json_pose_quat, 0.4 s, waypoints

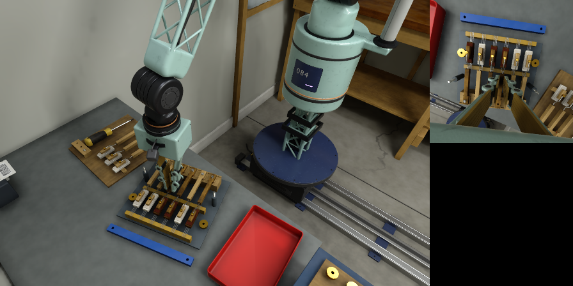R 890 -24 65, 0 0 -100, 33 -94 1, 11. Base. Camera 1207 422 785, -53 -46 -72, -66 75 1
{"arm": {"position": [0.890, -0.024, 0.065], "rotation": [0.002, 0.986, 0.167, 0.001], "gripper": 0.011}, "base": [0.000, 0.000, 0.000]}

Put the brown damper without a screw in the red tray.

{"arm": {"position": [0.890, -0.025, 0.070], "rotation": [0.001, 0.986, 0.167, 0.000], "gripper": 0.000}}
